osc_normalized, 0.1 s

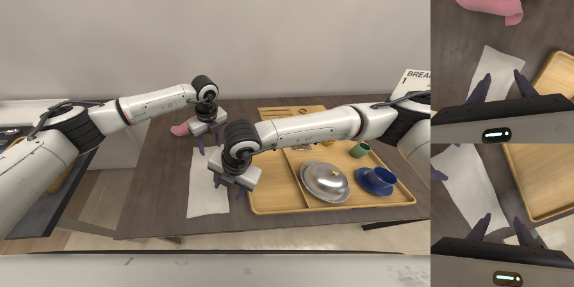R 321 -42 890, -1 3 -100, -50 -87 -2, 66. L 498 20 889, -1 -4 -100, 55 -83 3, 66. Base. Head 0 52. Camera 146 0 1361, 62 0 -78, 0 -100 0

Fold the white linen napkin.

[0.020, 0.000, 0.004, 0.005, 0.000, -0.092, -0.03, -0.022, 0.040, -0.001, -0.006, 0.003, 0.092, -0.04, 0.000, 0.000, 0.000, 0.000, 0.000]
